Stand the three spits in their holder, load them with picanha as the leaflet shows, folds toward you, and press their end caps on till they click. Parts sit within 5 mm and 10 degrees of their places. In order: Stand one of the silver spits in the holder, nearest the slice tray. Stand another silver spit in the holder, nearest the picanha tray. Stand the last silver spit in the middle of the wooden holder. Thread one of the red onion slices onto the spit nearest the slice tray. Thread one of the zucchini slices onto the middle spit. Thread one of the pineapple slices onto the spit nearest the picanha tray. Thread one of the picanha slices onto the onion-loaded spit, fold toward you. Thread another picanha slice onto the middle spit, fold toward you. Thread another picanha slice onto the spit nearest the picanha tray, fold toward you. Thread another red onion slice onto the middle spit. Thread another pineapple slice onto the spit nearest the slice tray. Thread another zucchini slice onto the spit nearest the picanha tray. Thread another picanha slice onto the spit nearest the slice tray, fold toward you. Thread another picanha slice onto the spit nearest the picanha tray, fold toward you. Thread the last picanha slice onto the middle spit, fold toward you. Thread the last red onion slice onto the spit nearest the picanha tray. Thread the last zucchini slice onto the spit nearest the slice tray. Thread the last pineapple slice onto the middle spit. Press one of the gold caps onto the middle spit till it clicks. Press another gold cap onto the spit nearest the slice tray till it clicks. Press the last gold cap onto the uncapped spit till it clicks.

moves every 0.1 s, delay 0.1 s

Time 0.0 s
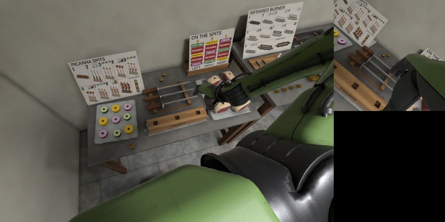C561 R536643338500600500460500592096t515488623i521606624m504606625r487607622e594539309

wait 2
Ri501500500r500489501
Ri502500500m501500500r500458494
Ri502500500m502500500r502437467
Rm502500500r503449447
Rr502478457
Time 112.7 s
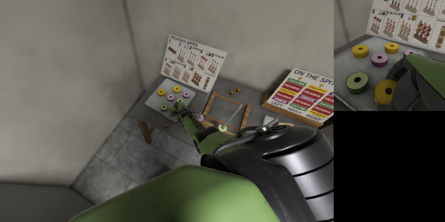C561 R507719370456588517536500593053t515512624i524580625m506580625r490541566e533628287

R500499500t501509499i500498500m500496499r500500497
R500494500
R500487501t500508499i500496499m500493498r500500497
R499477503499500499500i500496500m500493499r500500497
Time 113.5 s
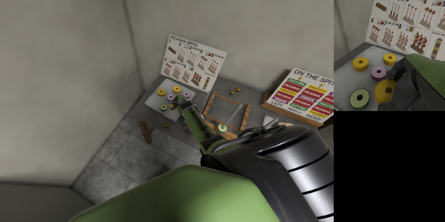C561 R507702375458590514539504592049t515514625i524577626m506579625r490541560e538631280

R497436516494505497500
R498435511494505498500
R498434507495506498500r500501498
R500434503497506499500
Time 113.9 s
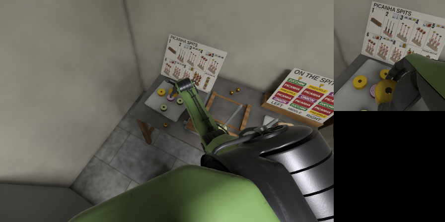C561 R506674381463592509546511588049t515514624i524578626m506579625r490542557e539629284

R500434500498505499500
R501435497499505500500
R502435495500506500500
R502435492501506501500
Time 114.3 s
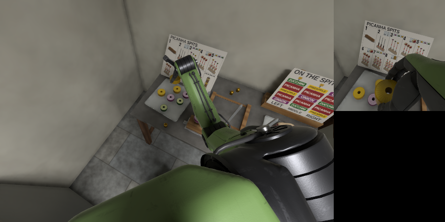C561 R507645381464593510554512583049t515514624i524578626m506579625r490542556e540626291

R502437491502505501500
R502447491503504501500
R502460492503503502500
R501478495502502501500
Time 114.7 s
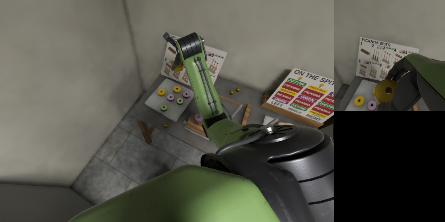C561 R508621377463592516559510580049t515514624i524578626m506579625r490542556e540621298

hold
hold
R499500501
B500500499
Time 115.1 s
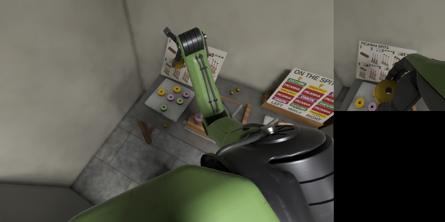C561 R508617376463591518560509579049t515514624i524578626m506579625r490542556e540620300

B500500493
B500500485
B500500484
Rt499509499r500501500 B500500490
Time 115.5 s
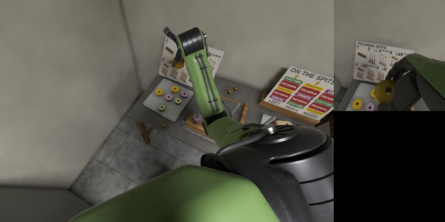C561 R508617376463591518560509579049t515514624i524578626m506579625r490542556e540620300

B498500490
B494500481
B491500467
R503499498 B488500454
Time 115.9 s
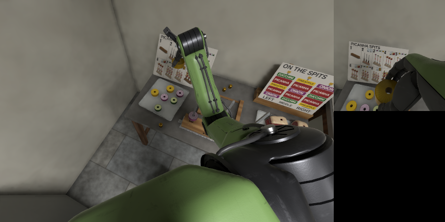C561 R508617376463591517560509579049t515515624i524578626m506579625r490543556e540620300

B486501444
B484501436
R500499499 B482501431
R499499499500501500500 B481501426
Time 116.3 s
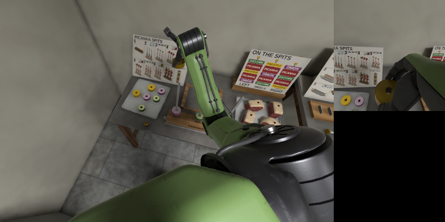C561 R508617376463591518560509579049t515515624i524578626m506579625r490543556e538620302

R500499498 B480501424
B480501424
B481501426
B483501431
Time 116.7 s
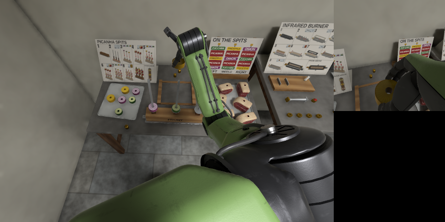C561 R508617376463591518561510579049t515515624i524578626m506579625r490543556e537620302

B484501438
B486501448
B489501459
B493501471
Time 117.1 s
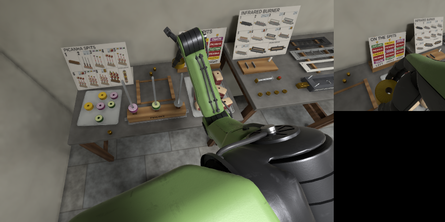C561 R508617376463591518561509579049t515515624i524578626m506579625r490543556e539620301

R498500501 B496500483
R497500502500499500500
hold
hold
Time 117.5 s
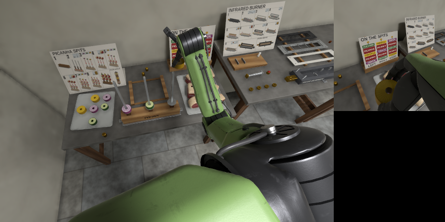C561 R508617376463591518560509579049t515515624i524578626m506579625r490543556e540620300

hold
hold
R507502494503501500500
R514505488506502500500
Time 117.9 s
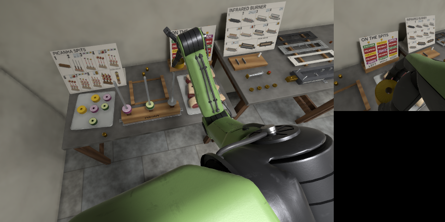C561 R508617376463591518560509579049t515515624i524578626m506579625r490543556e540620300

R517505483508502500500
R515503483508502500500
R509502489
hold
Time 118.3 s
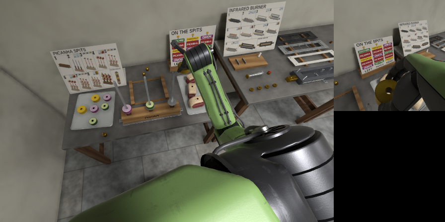C561 R515619370463588529563500578049t515515624i524577626m506579625r490543556e550624292

R499501500500500500500
hold
R500499500
R498499500500499500500
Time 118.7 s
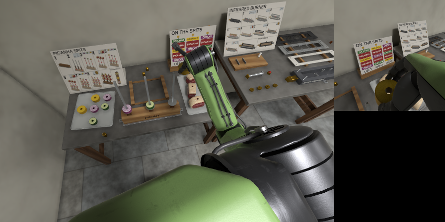C561 R515619370464588530563500578049t515515624i524577626m506579625r490543556e553624290

R488500503500496500500
R478501506501492501500
R474503507501491501500
R477504506501491500500
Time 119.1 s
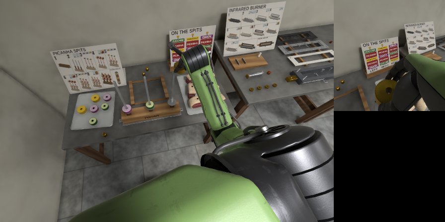C561 R509619371461588527556500583049t515515624i524577626m506579625r490543556e548625290

R486506503501494500500t501509499
R494510501
R498512500500499500500
R499512500500499500500
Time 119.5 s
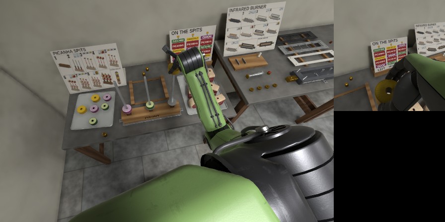C561 R504623373458588525550499586049t515515624i524578626m506579625r490543556e543626289

R500512499
R500514499500499500500
R500520500
R500530500500498500500
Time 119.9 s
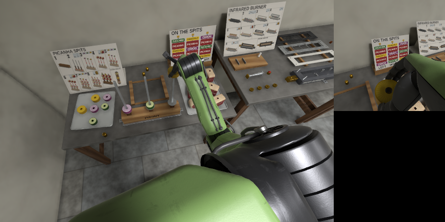C561 R504629373458588524549499587049t515515624i524578626m506579625r490543556e544628286

R500538500500497500500
R500542500500497500500
R500543500500497500500
R500543500500497500500
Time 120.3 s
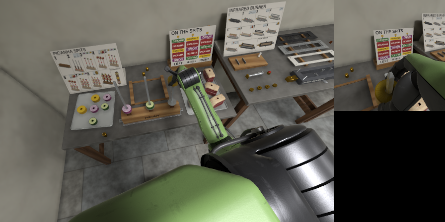C561 R503646373457588522545500589049t515515624i524578626m506579625r490543556e546630279

R501544500500497500500
R501544499501497500500
R500544500501497501500
R500544500500498500500
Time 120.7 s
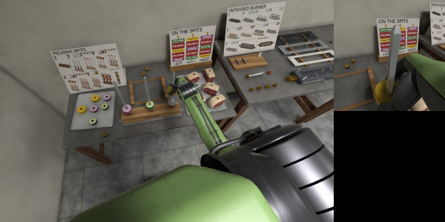C561 R503665373456588520541499591049t515515624i524578626m506579625r490543556e546632273

R501543500500498500500
R501541500500498500500
R501536500500498500500
R500527500
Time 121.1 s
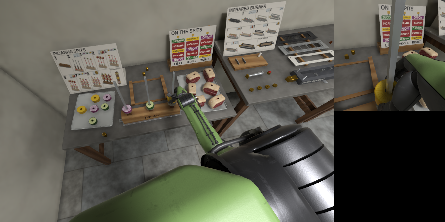C561 R503684372455588519538500593049t515515624i524578626m506579625r490543556e544633272

R501514500
R501504500
hold
hold
Rt499504500i500499500m500497500
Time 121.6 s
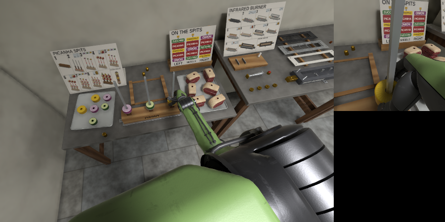C561 R504690373455587518537499593049t516515624i524578626m506579625r490543556e542633273

Rt499500500i500499500m500499500
R500499500t500499500i500502500m500501500
Rt500498500i500503500m500503500
Rt500497500i500505500m500504500
R500500500t500492500i500509500m500508500r500499502
Rt500490500i500511500m500509500r500499505
Rr500499505
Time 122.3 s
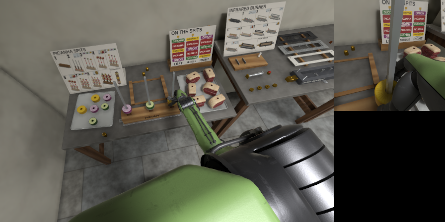C561 R504689372455587518537500593059t515510625i524584626m506585626r490543556e542633273

Rr500499505
Rr500499505
Rr500499504
Rr500499503
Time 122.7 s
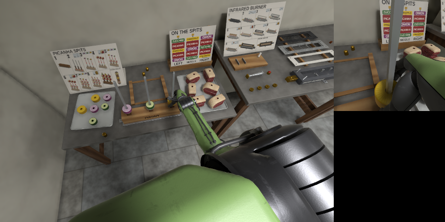C561 R504690372455587518537500593074t515502625i524592626m506591625r490541563e542633273

R504494498500501500500
R510485495500502500500
R519482492499503499500
R528485488499504497500
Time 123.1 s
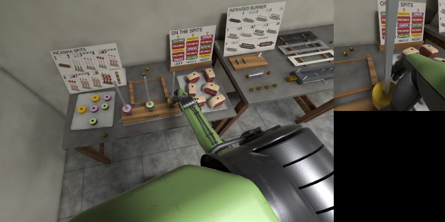C561 R506686371456588519539499592075t515502625i524592626m506591625r490540566e545633271

R538492485497503494500
R548501482496502490500
R554506480495502488500
R556505479494501486500
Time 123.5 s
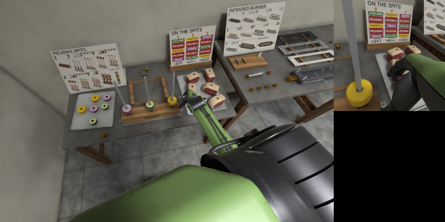C561 R522683365465592518543499590075t515502625i524592626m506591625r490540566e558631266

R556502478494501485500
R556499477494501485500
R556495477494500485500
R555491477494499484500
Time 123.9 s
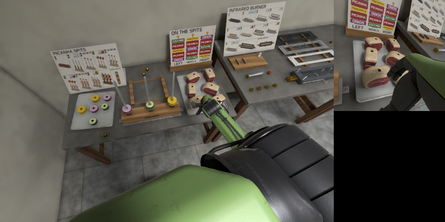C561 R548684355485598510544498590075t515502625i524592626m506591625r490540566e575624262

R554487476494499483500
R552483476493498482500
R550479476493497481500
R548475476493497480500
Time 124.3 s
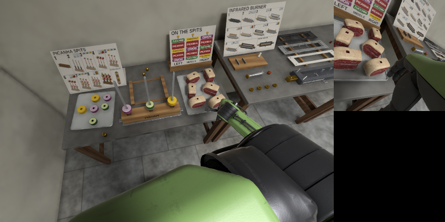C561 R572679345511599501541495591075t515502625i524592626m506591625r490540566e593611259

R544470476492495478500
R540465476491493476500
R533465479492492477500
R522469484493492480500
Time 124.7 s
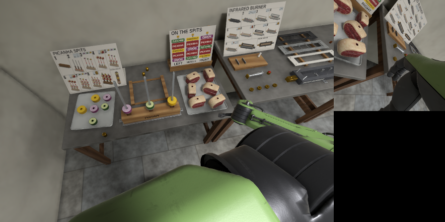C561 R593666334542590492532493595075t515502625i524592626m506591625r490540566e608589263

R512479490494494486500
R505491495497497493500
R501498498
hold
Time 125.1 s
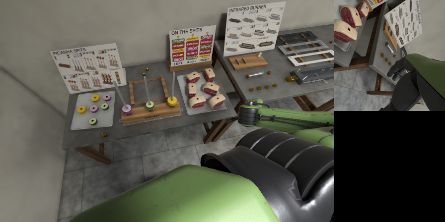C561 R601656329561579491522495598075t515502625i524592626m506591625r490540566e613574271

hold
hold
Rt500497500i499504500m500503500r500499505
Rt500492500i498509500m499508500r499502527
